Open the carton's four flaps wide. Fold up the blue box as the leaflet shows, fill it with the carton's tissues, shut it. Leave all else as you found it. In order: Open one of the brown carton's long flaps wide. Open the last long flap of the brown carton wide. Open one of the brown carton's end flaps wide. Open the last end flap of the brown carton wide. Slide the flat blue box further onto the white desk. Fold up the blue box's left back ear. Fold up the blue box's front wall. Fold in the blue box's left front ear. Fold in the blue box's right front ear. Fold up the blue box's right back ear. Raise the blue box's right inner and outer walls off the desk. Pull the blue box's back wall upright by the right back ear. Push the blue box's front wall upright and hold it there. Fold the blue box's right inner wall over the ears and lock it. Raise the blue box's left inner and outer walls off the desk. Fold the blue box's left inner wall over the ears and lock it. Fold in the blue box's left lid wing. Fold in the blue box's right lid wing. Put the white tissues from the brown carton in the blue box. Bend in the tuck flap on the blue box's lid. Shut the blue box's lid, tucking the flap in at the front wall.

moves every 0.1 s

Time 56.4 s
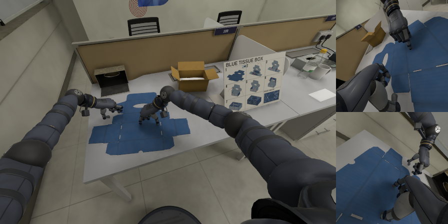C547 R476646365501600500400501498051t518503626i515596626m506544571r490541563l479540557e562592322 L424646378508600505414509449028t516483607i516423608m506456574r490460566l479461559e407586291 E488548

R506512501r499500500 L501504501
Ri500499500m500500499r500500499 L500503501
Rt498496500
Ri500501500 L500501502
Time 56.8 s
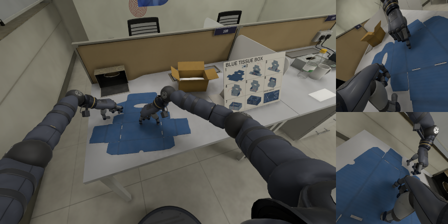C547 R476646365500600500400500498052t517502625i515594626m506544570r490541563l479540557e562592321 L424647378508600505414509449028t516483607i516423608m506456574r490460566l479461559e408587291 E488548

Rm500500501r500500501
Rt498496499
Rl500500501
hold
L501501501
Rm500500501
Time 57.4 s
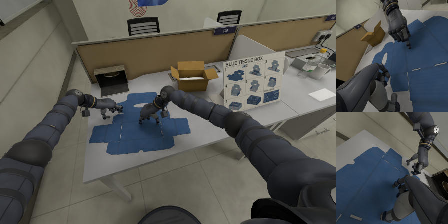C547 R476646365500600500400500498052t517502625i515594626m506544571r490541564l478540558e562592321 L425646378508600505414509449028t516483607i516423608m506456574r490460566l479461559e408587291 E488548

hold
Rr500500501
hold
R504512500t498495499i500502499 L500504502
R504514500500500499500m500500501 L499511502499500501500
L500514502
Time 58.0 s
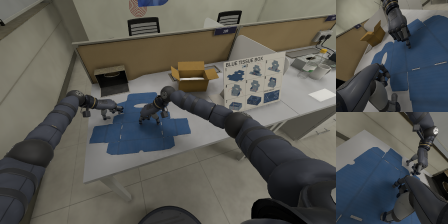C547 R476646365500600501400500498053t517501625i515594625m506544573r490541565l478540558e562592322 L424648378507600504414508449028t516483607i516423608m506456574r490460566l479461559e409586292 E488548

L502512502
L504509502500500501500
L507505502
L507504502t499500500
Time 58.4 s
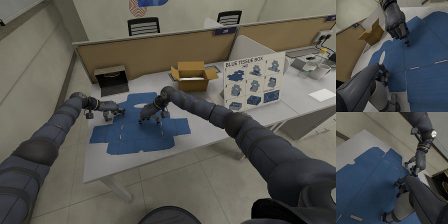C547 R476647366500600501400500498054t517501625i514595625m506544573r490541565l478540558e562592322 L426651379506600504414507449029t516483607i516423608m506456574r490460566l479461559e411587293 E488548

L506503502
L506503502
L504502502t501500500
L504500502
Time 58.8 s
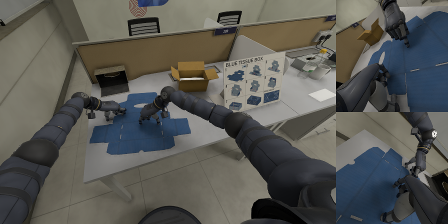C547 R476647366500600501400500498054t516500625i514594625m506544573r490541565l478540558e562592322 L428651379505600504414507449029t514484607i516423608m506456574r490460566l479461559e411588292 E488548

L504496502
L505491502500501498500t502499499
L507487502501500496500
L511484503503500495500t503498499
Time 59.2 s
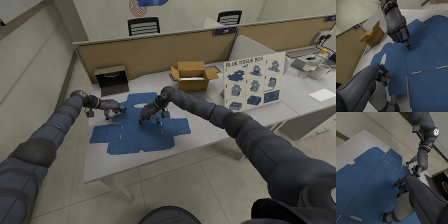C547 R476647365500600501400500498054t517500625i514594625m506544573r490541565l478540558e563592321 L428647379508600505414509450030t514485608i516423608m506456574r490460566l479461559e409588291 E488548

L515482503504500494500t504498498e489503492
R504514500499499498500 L521483503503500494500t504497498e492502494
L526489503501500496500t504497499e498503497
L529497504t504499499
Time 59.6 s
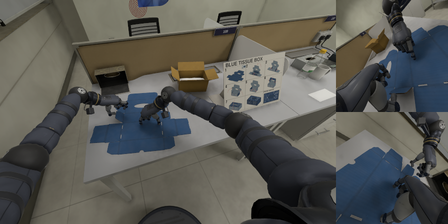C547 R476647366500600501400500497056t516498624i514594625m506544573r490541565l478540558e562593322 L435639380514599510415517451027t515482606i516423608m506456574r490460566l479461559e406588289 E488548

R503514500499500498500 L529507504
L526514504t503502500
L522519503t501503501
R503514500 L518515504t500503500
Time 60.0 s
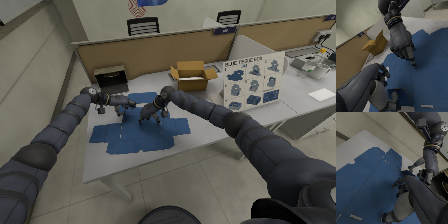C547 R476647365500600501400500497056t516498624i514595625m506544573r490541565l478540558e562592321 L446642381515599509415517450027t519482606i516423608m506456574r490460566l479461559e410590290 E488548

L513517502
L508517502t499502500
L504515502
L503511503t498501500
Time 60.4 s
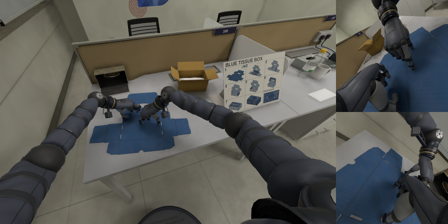C547 R476647366500600501400500497056t516498624i514595625m506544573r490541565l478540558e562592321 L450648381515598509415517450029t518484607i516423608m506456574r490460566l479461559e414593291 E488548

L502507503
L499501502
L497494501t498501500
L493487501
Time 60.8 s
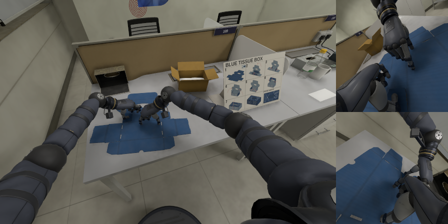C547 R476647365500600501400500497056t516498624i514594625m506544573r490541565l478540558e562593321 L450647381515598509415517450029t516484607i516423608m506456574r490460566l479461559e414593291 E488548

L487483501
L483483500t500499500
L480487499t501499500
L483492500
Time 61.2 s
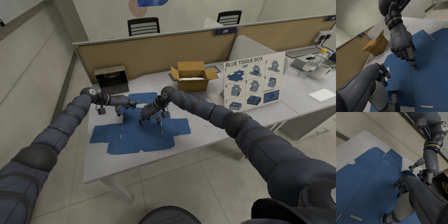C547 R476647366500600501400500497056t516498624i514594625m506544573r490541565l478540558e562593321 L444640380515598509415517450029t516484607i516423608m506456574r490460566l479461559e409591289 E488548

L491498501
hold
hold
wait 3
L499502502
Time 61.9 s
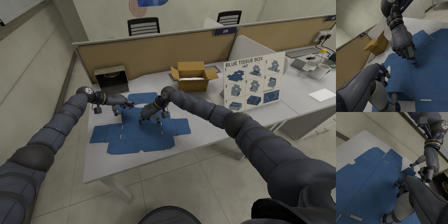C547 R476647366500600501400500497056t516498624i514594625m506544573r490541565l478540558e562593321 L442639380515598509415517450029t516484607i516423608m506456574r490460566l479461559e408590289 E488548

hold
L499502502
hold
hold
hold
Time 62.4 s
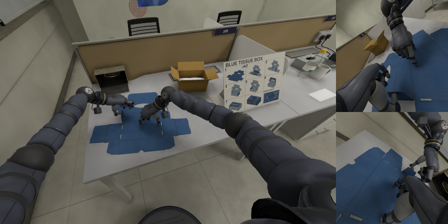C547 R476647366500600501400500497056t516498624i514594625m506544573r490541565l478540558e562593321 L442639380515598509415517450029t516484607i516423608m506456574r490460566l479461559e408590289 E488548

L501487498499498500500
L503476493499495500500e479497489
L507482482499490501500e470503477
L512496472498485501500e468510468
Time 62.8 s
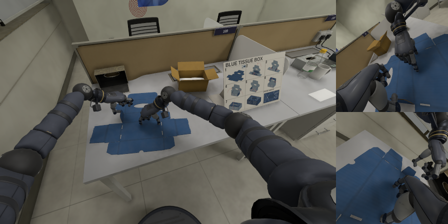C547 R476647366500600501400500497056t516498624i514594625m506544573r490541565l478540558e562592321 L443632376513599510419516444029t516484607i516423608m506456574r490460566l479461559e400590284 E488548

L515504467497482501500
L516505466498482500500
L516505466498482500500
L516505466497482500500
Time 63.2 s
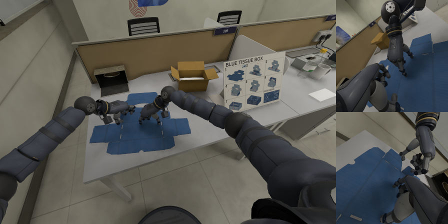C547 R476646366500600501400500497056t516498624i514594625m506544573r490541565l478540558e562592321 L450633361509599510437513424029t516484607i516423608m506456574r490460566l479461559e390594271 E488548

L516504467497481500500
L516505467497481501500
L515505467497482501500
L515505468498482501500
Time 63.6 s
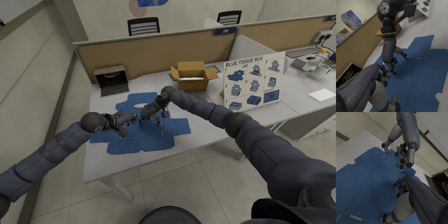C547 R476646366500600501400500497056t516498624i514594625m506544573r490541565l478540558e562592321 L456634346505599509459510409029t516484607i516423608m506456574r490460566l479461559e388599262 E488548

L515505468498481501500
L515506468497482501500
L513515471497484501500
L510524477498488501500
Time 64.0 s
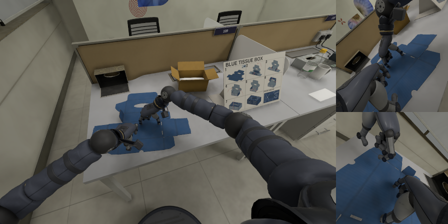C547 R476646366500600501400500497056t516498624i514594625m506544573r490541565l478540558e562592321 L462637331502600507484508402029t516484607i516423608m506456574r490460566l479461559e393608257 E488548

L506529486499494501500
L502527495499498501500
L500518499
hold
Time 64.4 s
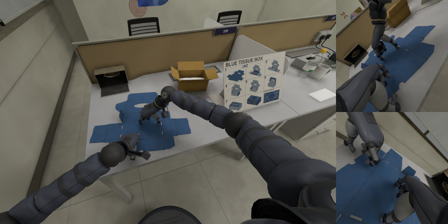C547 R476646366500600501400500497056t516498624i514594625m506544573r490541565l478540558e562592321 L464647327501600507490507401029t516484607i516423608m506456574r490460566l479461559e396613253 E488548

L499502502
hold
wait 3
L499500502
hold
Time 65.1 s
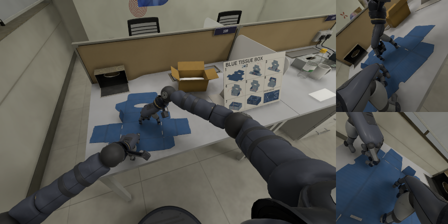C547 R476646366500600501400500497056t516498624i514594625m506544573r490541565l478540558e562592321 L464647327500600506490506401029t516484607i516423608m506456574r490460566l479461559e396612253 E488548

hold
hold
L500507503
L500512505
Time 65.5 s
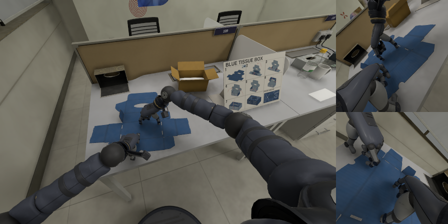C547 R476646366500600501400500497056t516498624i514594625m506544573r490541565l478540558e562592321 L464649327500600506490506401029t516484607i516423608m506456574r490460566l479461559e396613252 E488548

L500512505
L500509506
L499506508
L498504509
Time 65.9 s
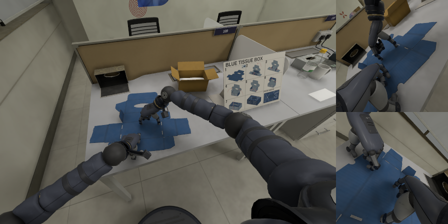C547 R476647366500600501400500497056t516498624i514594625m506544573r490541565l478540558e562592322 L464651330500600506490506401029t516483607i516423608m506456574r490460566l479461559e397613253 E488548

L498504510
L499504510e499497505
L499503509
L498503508
